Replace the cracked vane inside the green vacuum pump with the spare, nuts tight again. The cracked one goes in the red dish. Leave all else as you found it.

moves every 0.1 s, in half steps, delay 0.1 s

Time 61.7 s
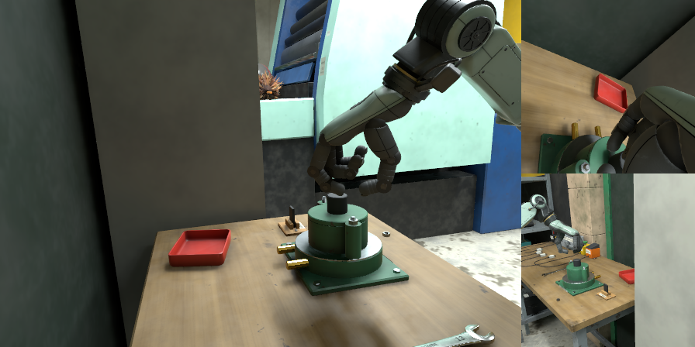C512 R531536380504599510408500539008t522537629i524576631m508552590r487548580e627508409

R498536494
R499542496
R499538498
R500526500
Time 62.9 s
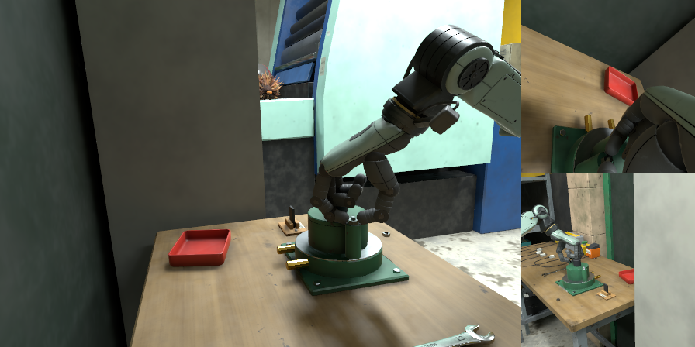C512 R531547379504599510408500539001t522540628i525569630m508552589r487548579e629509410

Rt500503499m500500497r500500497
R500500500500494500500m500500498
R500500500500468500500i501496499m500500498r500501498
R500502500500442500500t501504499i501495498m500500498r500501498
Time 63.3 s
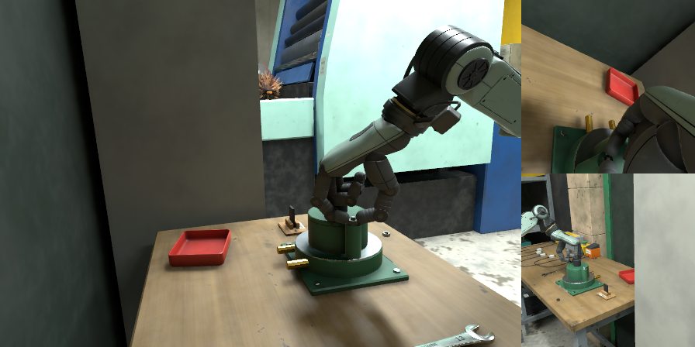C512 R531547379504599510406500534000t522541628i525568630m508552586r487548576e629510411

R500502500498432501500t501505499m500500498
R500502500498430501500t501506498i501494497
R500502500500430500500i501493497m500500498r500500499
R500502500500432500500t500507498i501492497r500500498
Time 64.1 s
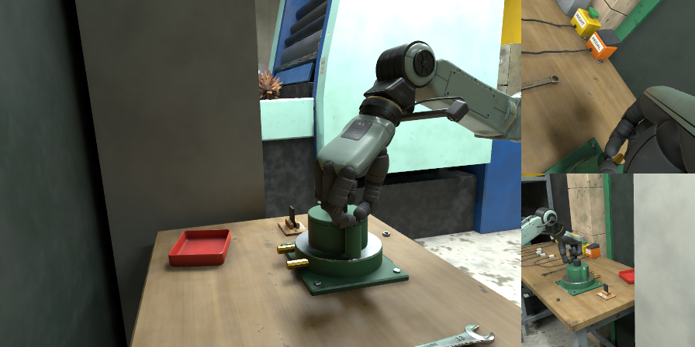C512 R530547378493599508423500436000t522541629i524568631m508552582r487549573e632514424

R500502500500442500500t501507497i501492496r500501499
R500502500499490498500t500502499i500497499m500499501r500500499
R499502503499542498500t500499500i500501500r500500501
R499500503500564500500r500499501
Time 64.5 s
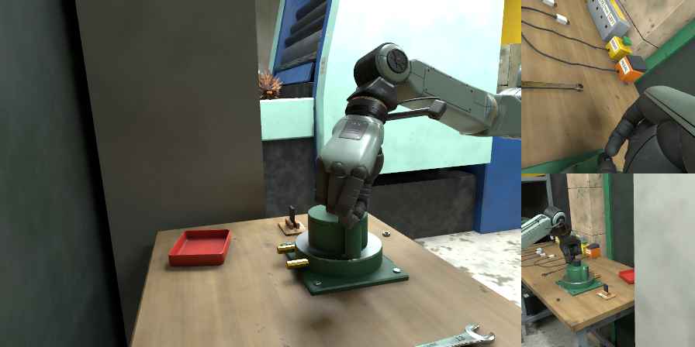C512 R530547378492599507439500421000t522541628i525568631m509553581r487550572e628512425

R501500502500568500500t500499500i500502500m500500501
R499500503500568500500t500498500
R499500503500568500500t500502500m499500508r500499507
R500500500501570502500t500506500
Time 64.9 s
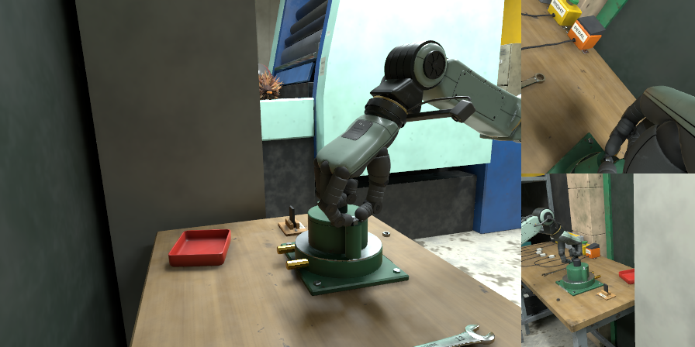C512 R530547379497600509405500467002t522540628i524570631m508552584r487549574e634515421

R500500500501570502500
R500500500501568502500t501502499i500498499m500501501
R499500498503546501500t501503498i500496498m500500498r500500498
Rm500500497
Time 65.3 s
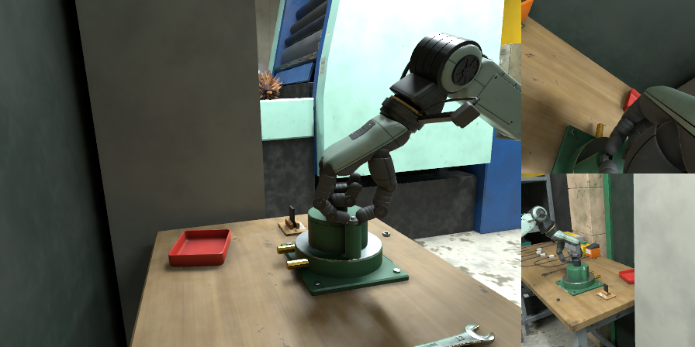C512 R531547379501599510401500513000t522542629i524569630m508552589r487548579e633513415

Rt501504498i501496499m500500497r500500497
R500500500500500500500t501505498m500500497r500501497
R500500500500498500500t501506498
R499502498500476500500t501507497i500495498m500500497r500501497
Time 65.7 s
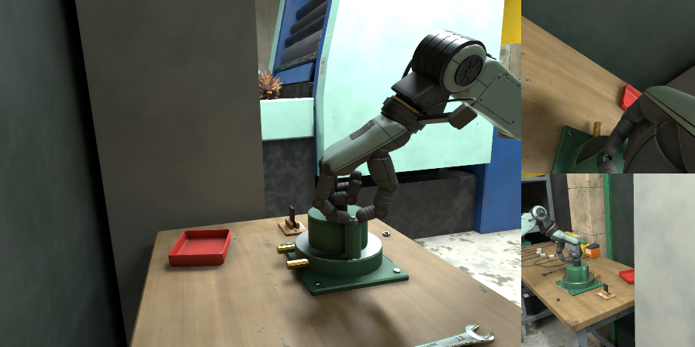C512 R531547379501599510401500514000t522542629i525568630m508552585r487549576e632512415

R499502498500448500500m500501497
R499502498500434500500t502508496i501494497m500500497r500501497
R499502498500432500500t502509496i501493497m500500497r500501497
R499502498500432500500m500500497r500501497
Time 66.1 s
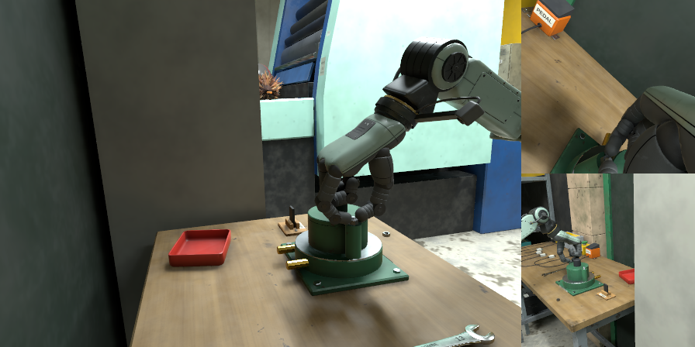C512 R530547379496599510405500469000t522542629i524568630m508552581r487550572e634515421

R499502498499432498500m500500497r500501497
R499502498499432498500m500501497r500501497
R500502500500434500500m500501497
R500502500500434500500
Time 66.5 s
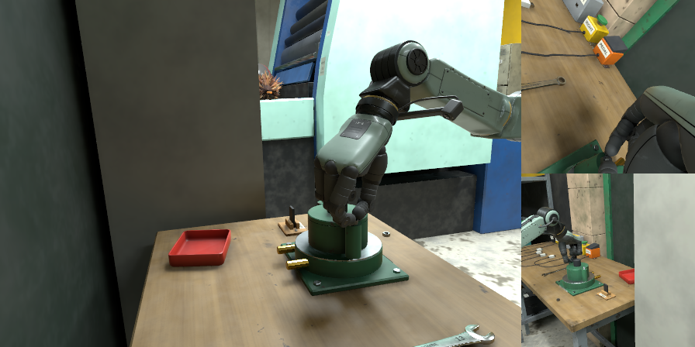C512 R530546378492599507433500426000t522542629i524568631m508553577r487551569e630513425

R500502500499468498500t501504498i501497498m500499500
R500504500499524498500t500499500i500499500m500499502r500500501
R500504500500558500500i500501500
R501502502500568500500t500499500
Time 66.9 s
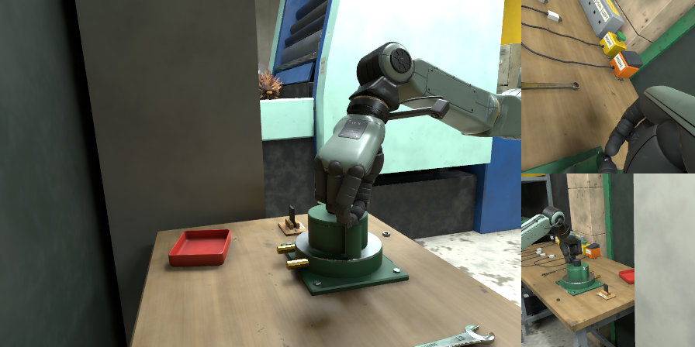C512 R530547378493599507429500430001t521541629i524569631m508553578r487551569e630514425

R500502500500570500500t500498500i500502500
R500500500501570502500t500498500i500502500
R501500502501570502500t501504499i500498499m500500510r500497510
R501498502501570502500t501507498i500495498m500500508r500497508
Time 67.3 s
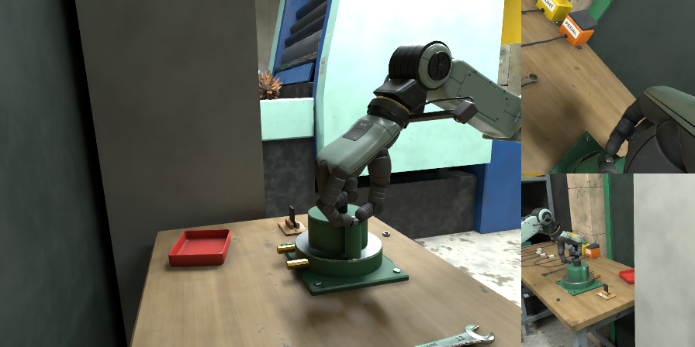C512 R530547379498600509403500475002t521540629i524570630m508552581r487550571e634515420

R500498500503572501500t501506498m500500503r500499504
R498498501503558501500r500501498
R498500501501528502500m500500497r500501497
R500500500501494502500t502505498m500500497r500500497
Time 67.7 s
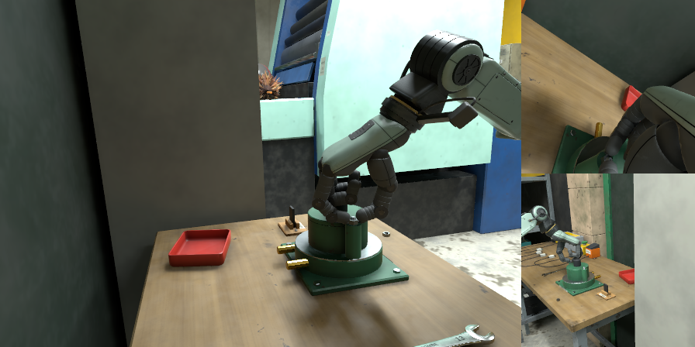C512 R530547379501599510401500513000t521541629i525568630m508552584r487550575e632512415

R500500500500460500500t502506498i501496499m500500497r500500497
R499502498500438500500
R499502498500432500500t501507497i501495498m500501497r500501497
R499502498500432500500
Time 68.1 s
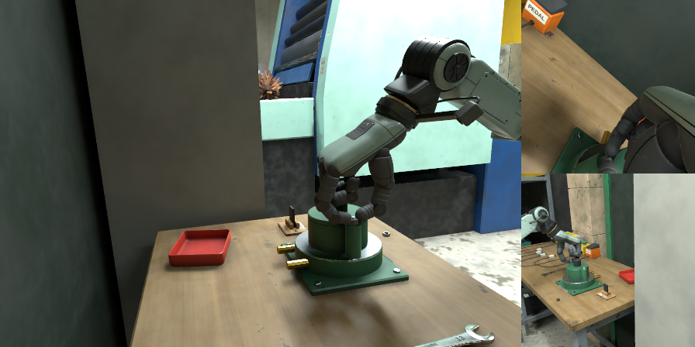C512 R530547379498599510402500480000t522542629i525568630m508552581r487550572e634514419

R499502498500432500500t501509496i501493497m500501497r500501497
R500502500500432500500
R500502500499434498500m500500497r500501498
R500502500499434498500
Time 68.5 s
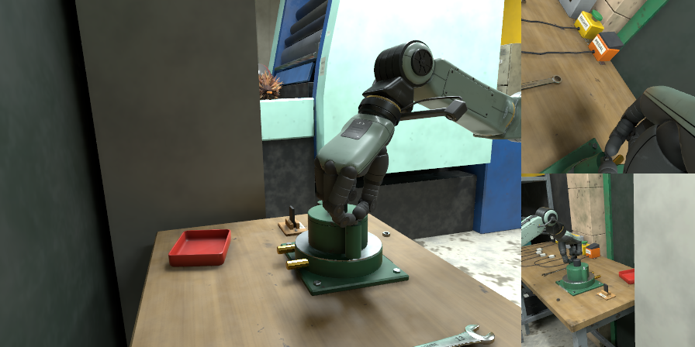C512 R530547378493599508425500434000t521542629i525569630m508554578r487551569e632514424

R500502500498450501500t501506497i501496498m500500499
R500502500500502500500t500501499i500499499m500500501r500500501
R500502500500548500500t500499500i500501500m500500502r500499501
R500502500500566500500
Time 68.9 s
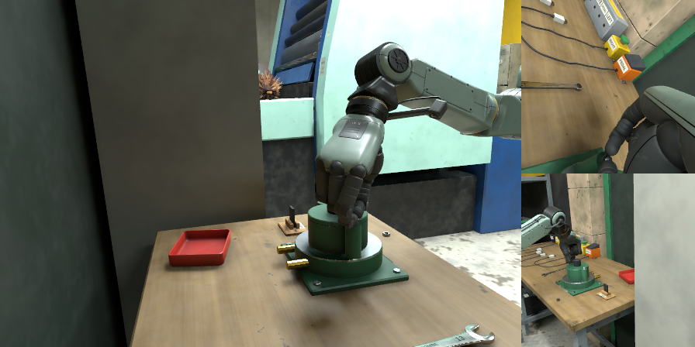C512 R530547378492599507437500422000t521542629i525569630m508554577r487551568e628513426

R500502500500568500500t501498500i500501500
R498502501500570500500i500502500
R498500501501570502500t501501500i500499500m500499512r500498511
R500498500501570502500i500496501
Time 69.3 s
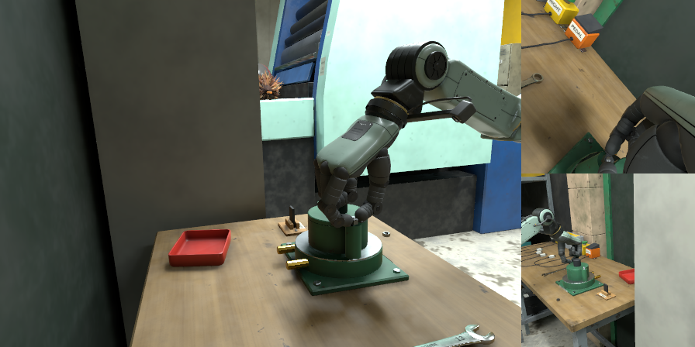C512 R530547379497600509407500463003t522540629i525570630m508553578r487550569e633515422

R500498500501570502500
R501498502503566501500t501503499i500499499
R501500502503542501500t501505498i501498497m500500498r500500498
R500500500501510502500m500500496r500500496
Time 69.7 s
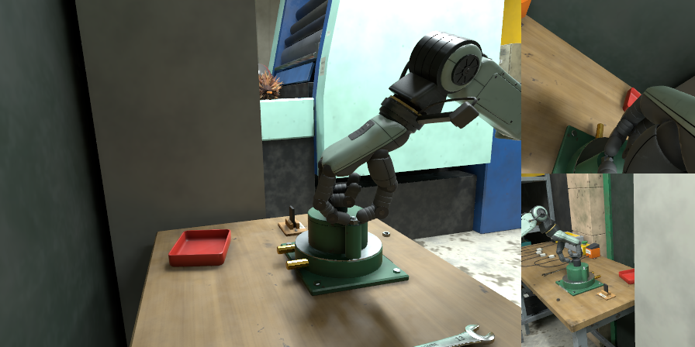C512 R530547379501599510401500513000t522541629i525569630m508553589r487549579e632512415

R500500500500472500500t500505499i500497499
R498500501500442500500i500496499m500500496r500500497
R498500501500432500500t500506498m500500496r500500497
R498502501500432500500i501495498m500500496r500500497
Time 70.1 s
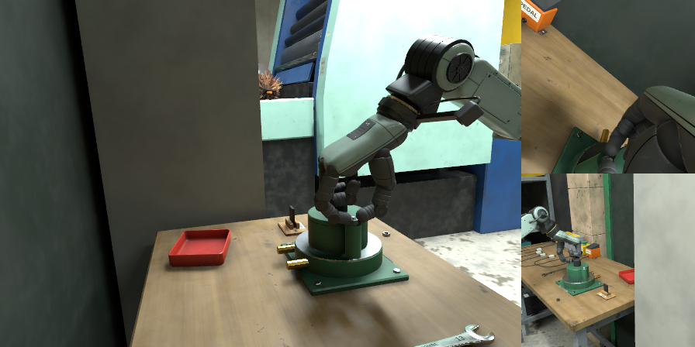C512 R530547379498599510402500479000t522542629i524569630m508553584r487549575e634514419

R498502501500432500500t501507496i501494497m500500496r500501497
R498502501498432501500t501508496m500500496r500501497
R500502500498432501500i501493497r500501497
R500502500500432500500m500501497r500501497
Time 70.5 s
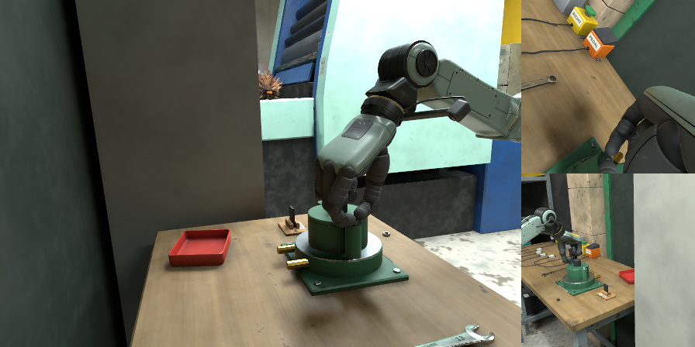C512 R530547378492599508426500433000t522542629i524569630m508553579r487550571e631514424

R499502498499436498500t501507497i501494497
R498502501499480498500t500503499i500498499m500500499r500500501
R498502501500532500500t501500500i500501500m500499502
R498502501500560500500t500499500m500499502
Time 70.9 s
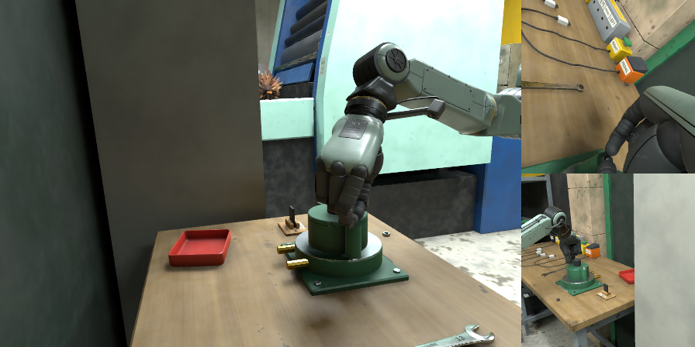C512 R530547378492599506440500420000t522542629i524569630m508553577r487550570e627512426

R500502500500568500500i500501500
R498502501500568500500t500498500i500501500
R500500500501568502500t500501499i500500501m500500503r500499503
R500500500501570502500t500503499i500499500m500500510r500498509
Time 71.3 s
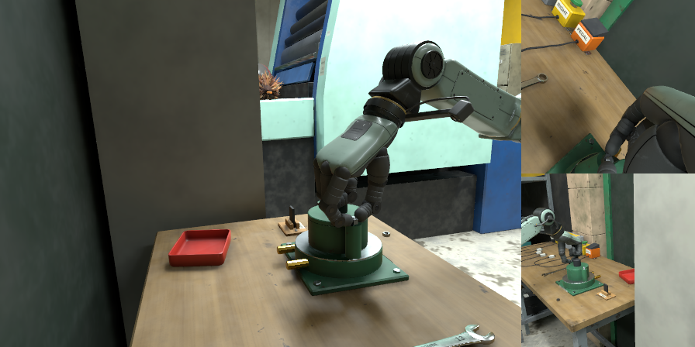C512 R530547379497599509406500465002t522540629i524570631m508552580r487550571e634515421

R500500500501570502500t501506498i501496498m500500507r500499506
R500500500501570502500m500500502r500500502
R500498500501552502500m500500497r500501497
hold
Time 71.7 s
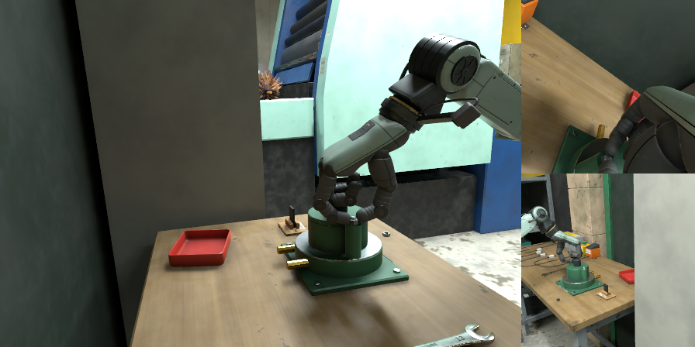C512 R531547379501600510401500512000t522542629i525569630m508552585r487549576e633513415

R498500501502506499500i500497499m500500498r500501497
Rt501505498m500501497
R499500498500500500500i500496499m500500497r500501497
R499502498500480500500i500497499m500500496r500501497
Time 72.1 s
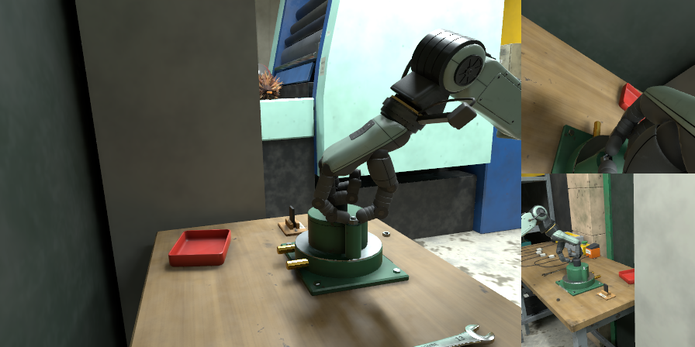C512 R531547379502599510401500514000t522542629i525569630m508553582r487550573e632512415

R499502498500452500500i501496498m500500496r500501497
R500502500500436500500t501507497r500501497
R499502498500432500500i501495498m500501497r500501497
R499502498500432500500t501508496i501494497
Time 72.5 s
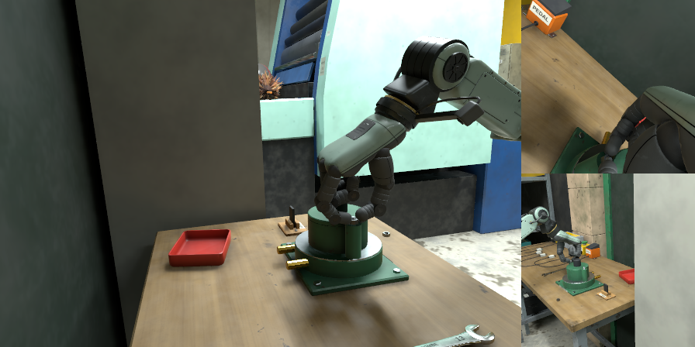C512 R530547379497599511404500471000t522542629i525569630m508553577r487551569e634515420

R499502498498432501500
R499502498497432499500
R499502498499432498500
R499502498500434500500
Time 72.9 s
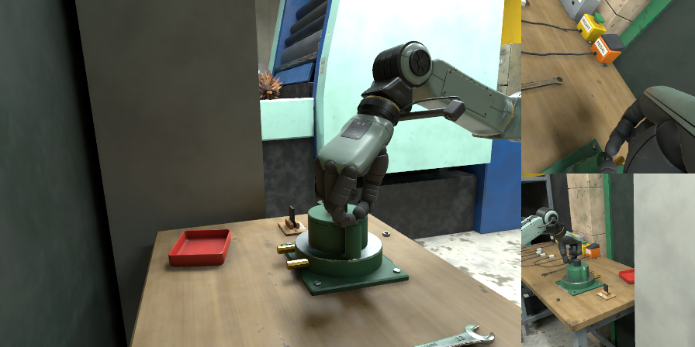C512 R530547378493599508427500432000t522542629i525569630m508554576r487552568e632514424

R499502498500460500500t501504498i501497498
R500502500499514498500t500501500i500499500
R500502500499554498500t500499500i500501500
R500502500500566500500
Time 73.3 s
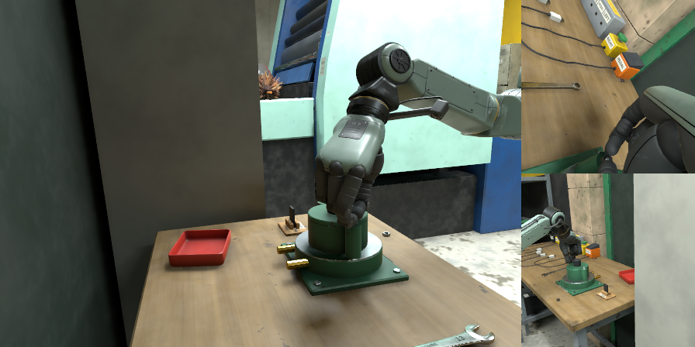C512 R530547378493600507430500428001t522541629i525569630m508554576r487552568e630514425

R500502500501568502500t500498500i500502500
R500502500501570502500
R498500501500570500500t501501500i500498501m500499513r500497512
R500498500500570500500i500496501
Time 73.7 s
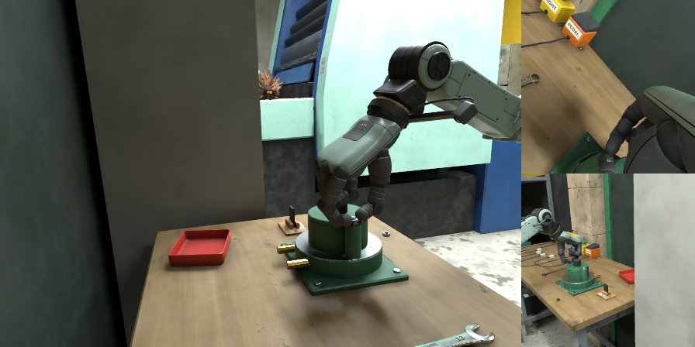C512 R530547379498600509404500472003t522540629i525570630m508553579r487550570e634515421

R500498500503570501500i500495500
R501500502503562501500t500504499i500499499r500500502
R501500502501536502500t500505498i500498497m500500498r500500498
R501500502501502502500m500500496r500500496
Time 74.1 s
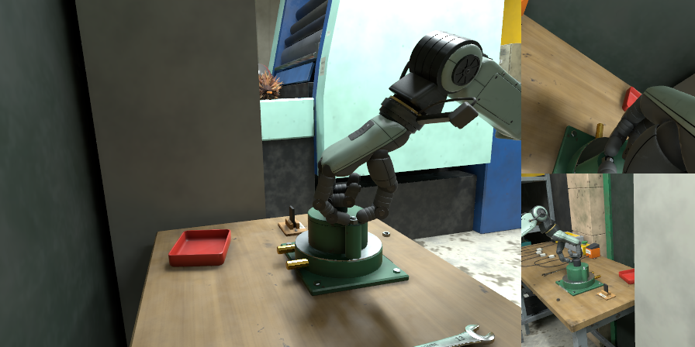C512 R530547379501600510401500512000t522541629i524568631m508552589r487549579e632513415

R498500501500466500500t501505498i501497498
R498500501500440500500i501496499m500500496r500500497
R498500501500432500500t501506498m500500496r500501497
R498500501500430500500i501495498m500500496r500500497
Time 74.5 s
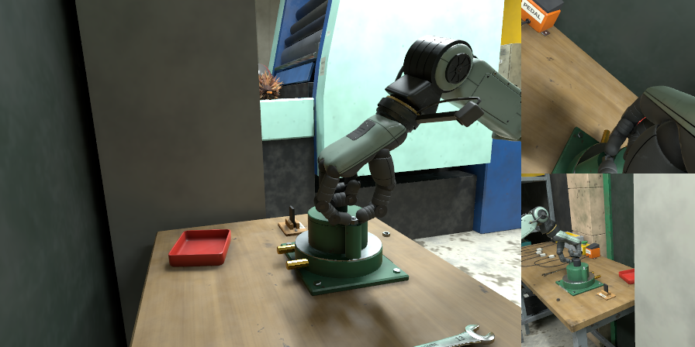C512 R530547379498599510403500477000t522541629i525569630m508553583r487549574e634515420

R500500500500432500500t501507497m500500497r500501497
R500500500498432501500t501508497i501494497m500500497r500501497
R499500498498432501500
R499500498500432500500i501493497m500501497r500501497
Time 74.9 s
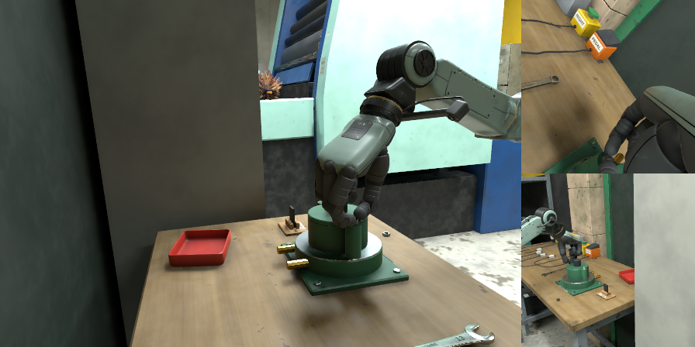C512 R530547378492599508428500431000t522542629i525569630m508553579r487550571e631514425

R500500500499442498500t501506497i501495497
R498500501499490498500t500502499i500498499m500500501r500500501
R498502501500542500500t500499500i500501500
R500502500500564500500
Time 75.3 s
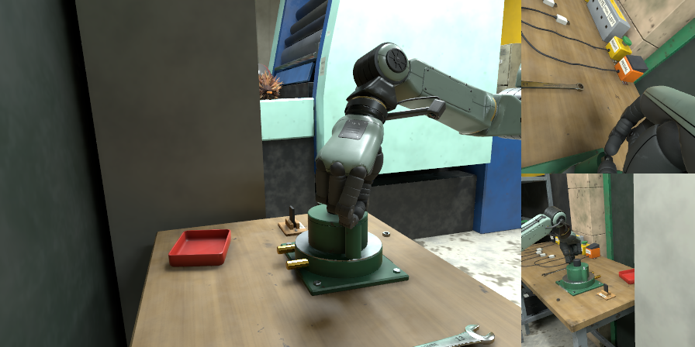C512 R530547378492599507434500425001t522541629i525569630m508553579r487550570e629513425

R500500500500568500500t500499500i500502500
R498500501500568500500t500498500
R498500501501568502500t500501499i499499500m499500510r500498509
R500500500501570502500i500496501
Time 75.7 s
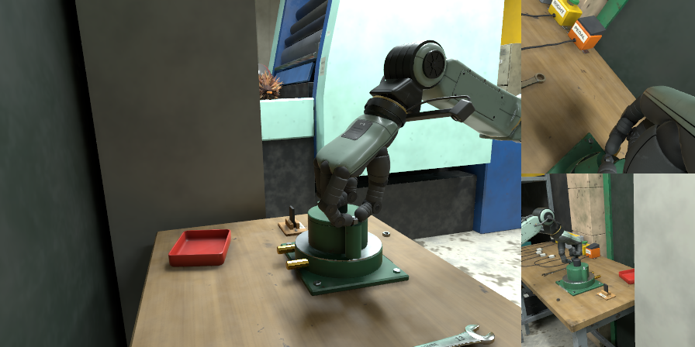C512 R530547379497600510406501467003t522540629i525570630m508552582r487550573e634515421

R502498499501570502500
R500498500501568502500t501503499i500499499m500500502
R501500502501548502500t501506498i500497497m500500498r500500497
R500500500t502508497i501495496m500500496
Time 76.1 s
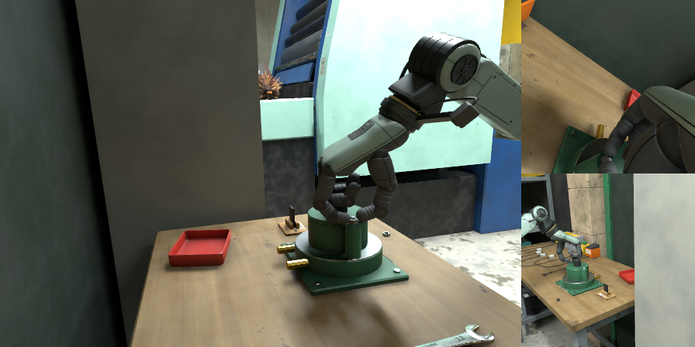C512 R530547379501600510401500513000t522541628i524568630m508553589r487548579e632513415

R500502500502478499500t501507497r500500496
R499502498502446499500t501508497i501494497m500500496r500500496
R499502498500434500500m500500496
R499502498500432500500r500500497
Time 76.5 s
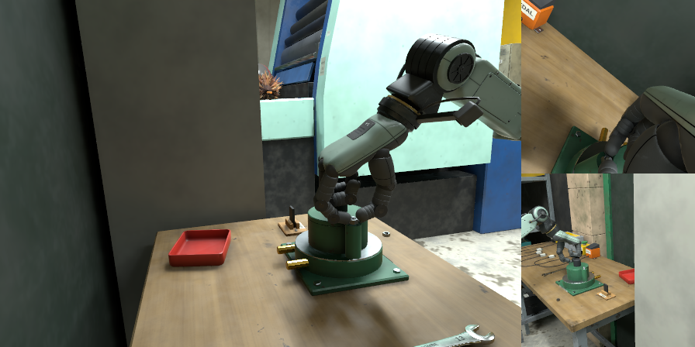C512 R530547379498599511402500481000t522542628i524569630m508553583r487548574e634514419

R500502500500432500500m500500496r500501497
R499502498498432501500
R499502498497432499500m500500496r500501497
R499502498499432498500
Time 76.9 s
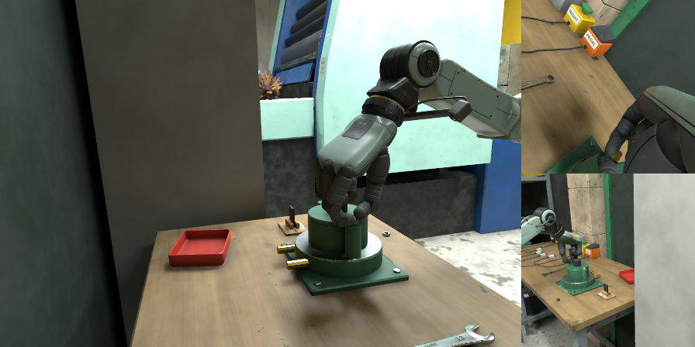C512 R530547378493599508424500435000t522542628i524569630m508553579r487549571e631514424

R499502498500434500500r500501498
R500502500500470500500t501504499i501497499r500501500
R500502500499524498500t499500500i500501500m500500502r500500501
R500502500500558500500t500499500
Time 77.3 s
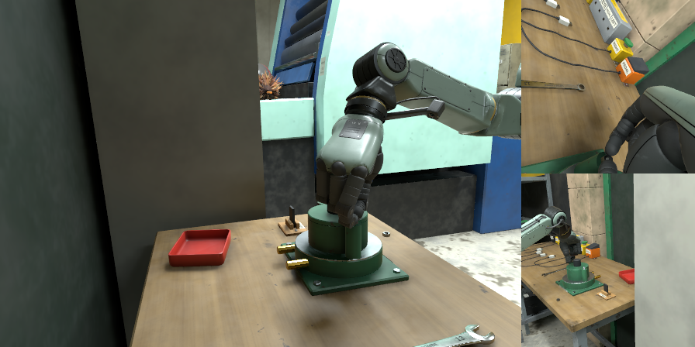C512 R530547378491599506442500419000t522542628i525569630m508553577r487550569e627512426

R500502500500568500500r500499501
R500500500500568500500t501498500i500501500
R498500501500568500500t500498500i499502500
R498500501501570502500t501502500i500499500m500500510r500499509
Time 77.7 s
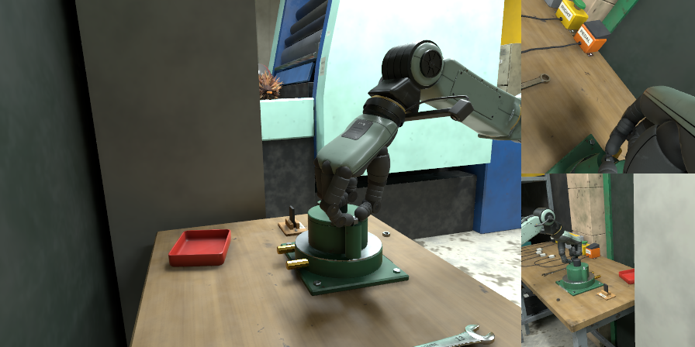C512 R530547379496600509410501456002t522540628i524570630m508553579r487549570e633515423

R500498500501570502500t501506499i501496499m500500508r500499507
R502498499501570502500m500500503r500500503
R500498500501558502500m500500497r500501498
R497500499501530502500r500501497
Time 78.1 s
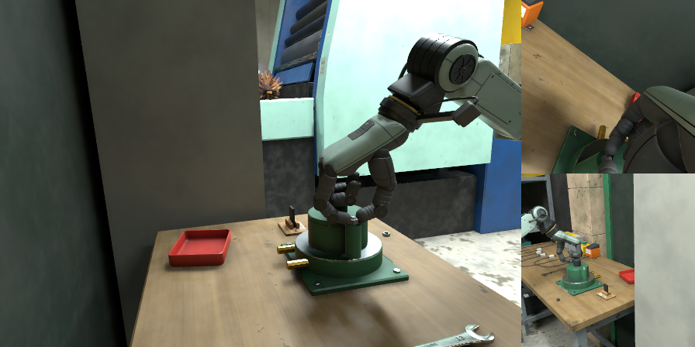C512 R531547379501600510401500511000t522542629i525569630m508552585r487549576e633513415

Rm500500498
Rt501504498
Rm500500499r500500499
R499500498500488500500
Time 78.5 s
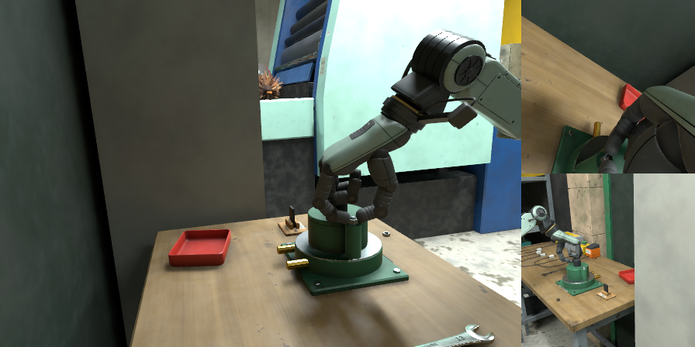C512 R531547379501599510401500514000t522542629i525569630m508552583r487549574e632512415

R499500498500460500500i500498499
R499502498500438500500
R498502501500430500500t501505498i500497499m500501498r500500499
R498502501500432500500i500496498r500501498
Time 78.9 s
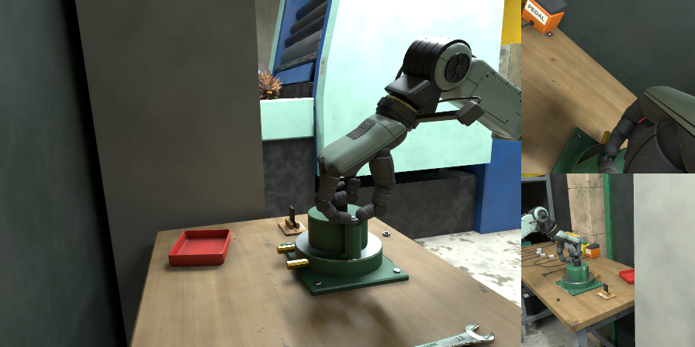C512 R530547379497599510404500473000t522542629i525569630m508553582r487549573e634515420

R499502498500432500500t501507497i500495498m500501497r500501497
R499502498500432500500
R499502498499434498500t502508497i501494498m500500497r500501498
R499502498499434498500
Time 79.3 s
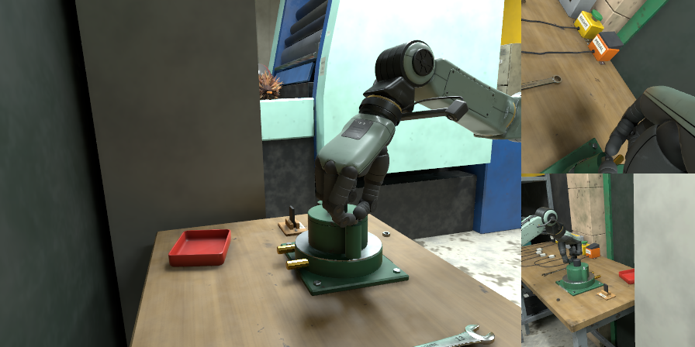C512 R530546378493599509425500434000t522542629i524569630m508554579r487550570e632514424

R499502498497450499500t501505498i501496498
R498502501497500499500t500501499i500499499m500500501r500499500
R498502501500548500500t500500499i500501500m500500502r500499501
R500502500502566499500t500499500
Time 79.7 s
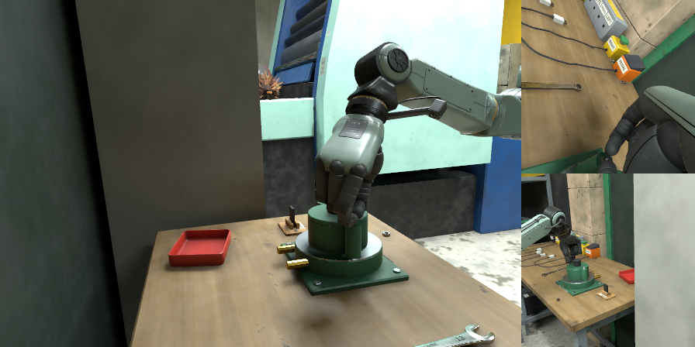C512 R530547378492599507432500427001t522541628i524569630m508553579r487550570e630513425

R502502499500568500500t500499500i500502500
R500502500500568500500t500498500
R499500503500568500500t501501500i500498500m500499510r500498509
R498498501501570502500i500496500
